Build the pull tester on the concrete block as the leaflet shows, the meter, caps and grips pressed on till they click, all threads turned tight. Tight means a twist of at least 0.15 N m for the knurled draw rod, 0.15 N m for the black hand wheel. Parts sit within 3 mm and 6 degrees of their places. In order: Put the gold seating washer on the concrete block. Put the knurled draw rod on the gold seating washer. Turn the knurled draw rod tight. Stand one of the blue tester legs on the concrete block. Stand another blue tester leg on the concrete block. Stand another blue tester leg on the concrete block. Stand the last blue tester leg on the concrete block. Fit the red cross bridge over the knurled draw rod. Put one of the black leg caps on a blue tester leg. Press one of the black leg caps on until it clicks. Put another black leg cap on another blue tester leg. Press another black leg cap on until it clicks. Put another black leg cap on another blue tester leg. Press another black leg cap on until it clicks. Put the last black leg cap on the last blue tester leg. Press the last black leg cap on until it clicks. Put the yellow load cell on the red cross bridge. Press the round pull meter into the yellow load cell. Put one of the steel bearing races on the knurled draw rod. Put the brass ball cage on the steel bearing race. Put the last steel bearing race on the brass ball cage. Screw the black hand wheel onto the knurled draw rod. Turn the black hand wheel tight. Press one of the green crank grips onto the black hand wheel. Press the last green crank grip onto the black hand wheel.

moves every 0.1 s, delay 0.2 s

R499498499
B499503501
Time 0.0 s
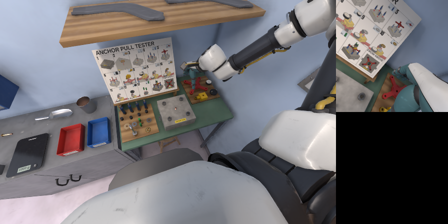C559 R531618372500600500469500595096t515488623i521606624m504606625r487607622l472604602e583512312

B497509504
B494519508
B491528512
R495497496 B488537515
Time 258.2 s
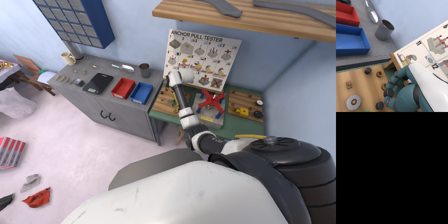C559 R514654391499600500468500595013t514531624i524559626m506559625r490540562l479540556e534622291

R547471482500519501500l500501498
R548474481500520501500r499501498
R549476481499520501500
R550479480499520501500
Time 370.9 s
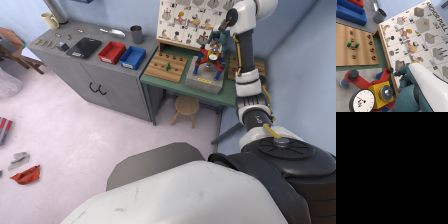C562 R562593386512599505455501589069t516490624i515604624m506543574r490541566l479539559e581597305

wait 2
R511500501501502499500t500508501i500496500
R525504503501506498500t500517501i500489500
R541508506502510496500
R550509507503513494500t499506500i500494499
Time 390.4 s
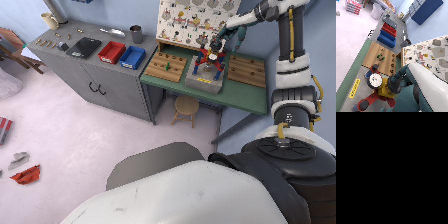C562 R568583375500600500416500554043t515507625i515587625m506543574r490540566l478539560e602579300

R495498501
R491497503
R489498508i500502500
R490498512
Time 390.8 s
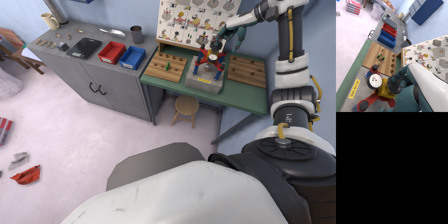C562 R567583376500600500416500554043t515507625i515587625m506543574r490540566l478539560e601579300

R495499516
R501498516
R509498514i499501499
R514498510i499499499
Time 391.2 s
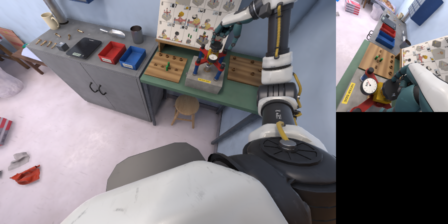C562 R565583381499600500416500554044t515507625i515588626m506543574r490540566l478539560e593582306

R518498504
R518498498i499497500
R517498491
R513498487i500496501
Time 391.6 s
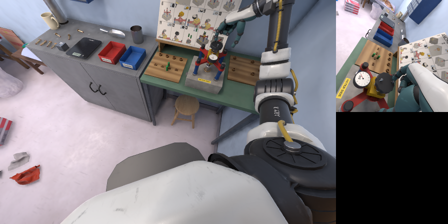C562 R570583384499600500416500554045t515507625i515589625m506543574r490540566l478539560e590581309

R508499482
R502499480i501495501
R495499480
R489498483i501496500
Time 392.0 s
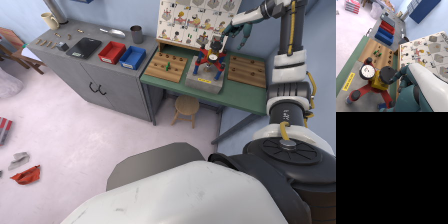C562 R575583380500600500416500555044t515507625i514588625m506543574r490540566l478539560e598579303

R484498488
R481498493i501500500
R480498500
R482499506i501504500
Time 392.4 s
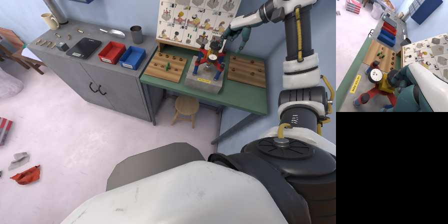C562 R571583374500600500416500555040t515507625i515581625m506543574r490540566l478539560e605577297

R486499512i500505500
R491499515i500506500
R496498517i500506500
R502498516i499505500
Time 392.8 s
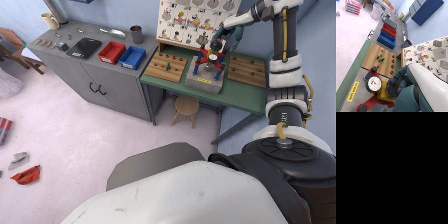C562 R565583377500600500416500554041t515507625i516583625m506543574r490540566l478539560e598581302

R509498514i499504500
R514499510
R518498504
R517498497i499498500
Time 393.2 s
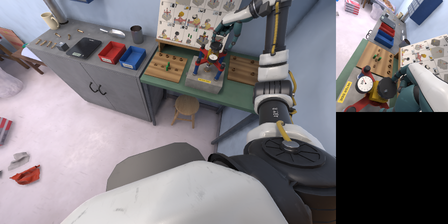C562 R567583383499600500416500554045t515507625i516590626m506543574r490540566l478539560e590582308

R514498492
R509498490i499495500
R504492492i500495500
R498487496i500493500
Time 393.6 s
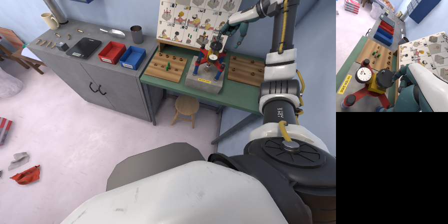C562 R573584383499600500416500554045t515507625i515591625m506543574r490540566l478539560e593580307

R487488501i501492500
R476494505
R468498507i501501500
R469500507i500502500
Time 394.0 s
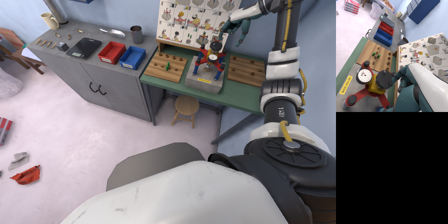C562 R571580383500600500416500555042t515507625i515584625m506543574r490540566l478539560e594579307

R479507504
R492514501i500501500
R499517498
R501514498
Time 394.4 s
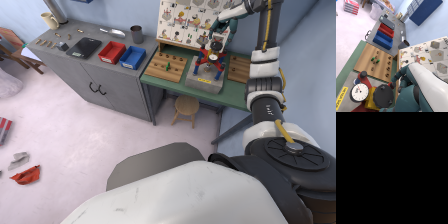C562 R561583385500600500416500554043t515507625i515586625m506543574r490540566l478539560e585583312

R499508498
hold
hold
R499498499
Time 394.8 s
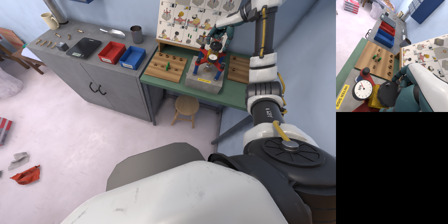C562 R561588385500600500416500555043t515507625i515586625m506543574r490540566l478539560e585585310

hold
Rt500504500i500494500
hold
Ri500494500
Rt500503500i500495500
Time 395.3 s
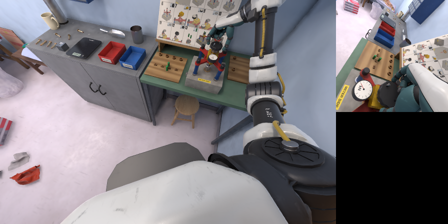C562 R561588385500600500416500554040t515509625i515583625m506543574r490540566l478539560e586586310

Rt500503500i500495500
Rt500503500i500495500
Rt500506500i500493500m500500499r500500499
Rt501520497i502480496m500500497r500500497l501501498
Rt502533493i504469491
Rt503535491i505466489m500500497r500500497l501501497
R500498498500504500500t503538490i505464488m500500497r500500497
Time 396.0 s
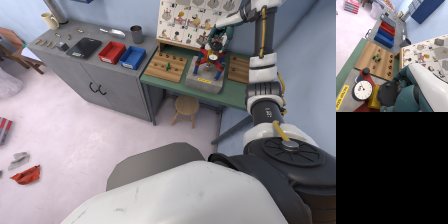C562 R561588385500600500416500554033t515512625i515577625m506543573r490540565l478539559e586586310

R499498498500510500500t503537490m500500497l500500498
R499498498500515500500m500500497r500500497l500500498
R499498498500518499500m500500497l500500498
R499498499500518499500
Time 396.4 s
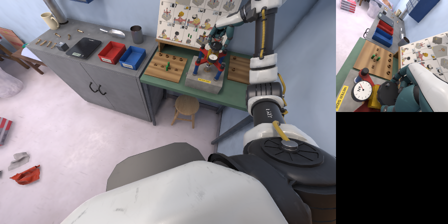C562 R561588385499600500419500559031t514514624i517576626m506543569r490540562l479540556e586586309

R499498499500518500500t508536490m500500497r500501497l500501498
R499498499500518500500
R500498499500519500500
R499498499500518500500t509537490m500501498r500501498l500501498
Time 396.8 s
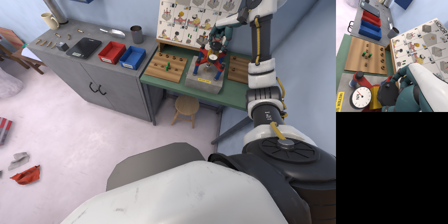C562 R561588385500600500435500576031t512514624i518576626m506543566r490541559l478540554e587589307

R499498498500518500500
R499498498500518499500
R499498498500518499500
R499498499500516500500
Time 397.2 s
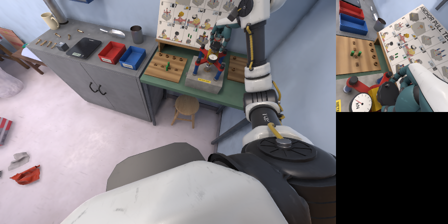C562 R561588385499600500456499590032t513514624i518576626m506544563r490542556l478542551e586592306

R499498499500512500500t510537490r499501500
R499498498500508500500
R498498499500507499500
R498498499499507500500t512537490m500501500
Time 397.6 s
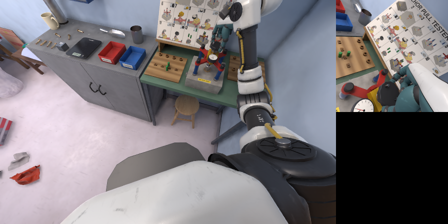C562 R562588385499600500475499597032t512514624i518576626m506544563r490542556l478542551e581595306

R498498499499507500500
R499498498500506500500
R498498498500506500500
R498498498500507500500t512537489
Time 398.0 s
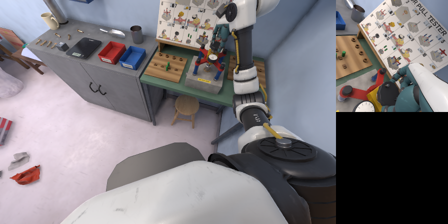C562 R562588385500600500484500599032t513514624i519576626m506545563r490543556l478542551e578596307

R499498499500499500500
Rt513537489
hold
hold
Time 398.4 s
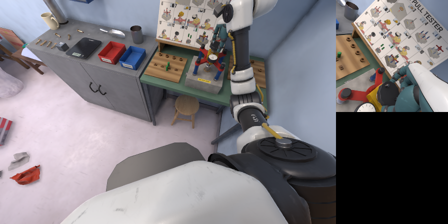C562 R562588385500600500489500599032t514514624i518576626m506545563r490543556l478542551e577597307

hold
Rt509529494i500470492
Rt503510499i499490498
Rt500499500i501501500
Rt501497500i502503500
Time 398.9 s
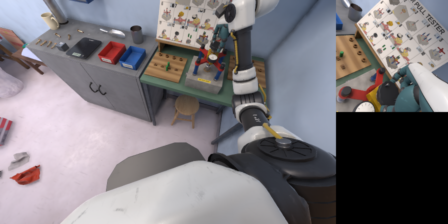C562 R562588385500600500486500599033t515513624i517576626m506545563r490543556l478542551e578596307

Rt501496499i501505500
Rt501492499i499511500m500499505r500499502l501498502
Rt500495500i498508500m500498507r500498506l500499503
Rt500498501i498503500m500498507r500499504l501498506
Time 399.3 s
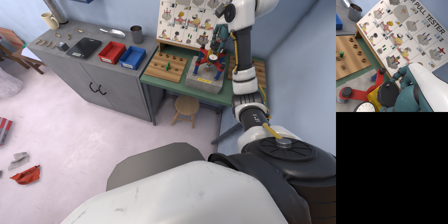C562 R562588385499600500486500599039t515509624i518581626m506545563r490543556l478542551e578597307

Rt500502501i498499500m500500506r500499503l500499503
Rt500502500m500500504r500500502l501498503
Rm500500503l501499503
R499497498r500500502
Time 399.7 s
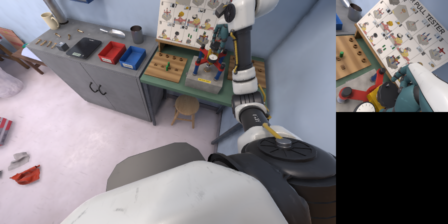C562 R562588385499600500486500599044t515506625i516586626m506543572r490541561l478540556e578597307

R499496498r500500502
R499488499r500500502
R496480501r500500502
R482480508500500503500l500500501
R466486516499500506500
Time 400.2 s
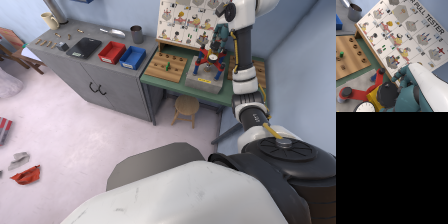C562 R562587385499600500486500599043t515507624i515586626m506543574r490541564l479539559e578596308

R449494521499498508500
R439500522499496507500
R435509519499494506500
R435516516500493505500
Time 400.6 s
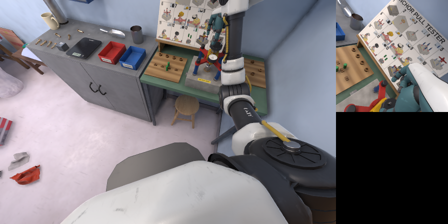C562 R551581391493600499486500599043t515507624i515586626m506543574r490541566l479539560e563593316

R438527511500492504500
R442535508500491503500
R449545505500491502500
R455552504500492501500
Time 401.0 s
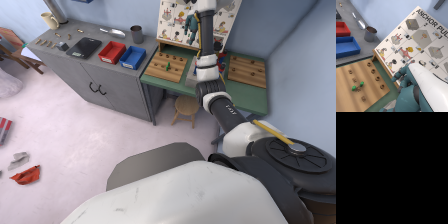C562 R526588398486599497477500597043t515507624i515586626m506543574r490541566l479539560e542594317

R464560502500494501500
R473561501500495501500
R485555500
R493543499
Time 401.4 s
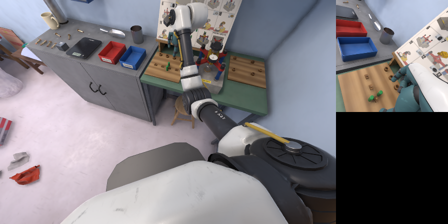C562 R508608400484599494466500594043t515507624i515586626m506543574r490541566l479539560e531600312

R498523499
R499509498
hold
hold
